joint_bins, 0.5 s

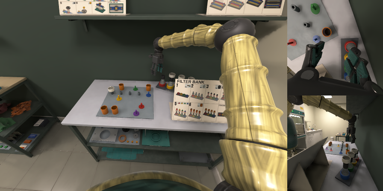R joints 122 27 36 66 -47 -72 -11, 937 -323 201, 0 -1 -100, 49 -87 0, 72. Torso joints 636. Base. Head -13 40. Camera 134 -20 644, 75 -17 -65, -22 -98 0

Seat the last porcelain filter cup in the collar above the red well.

121 101 135 128 135 135 163 163 128 128 128 128 128 128
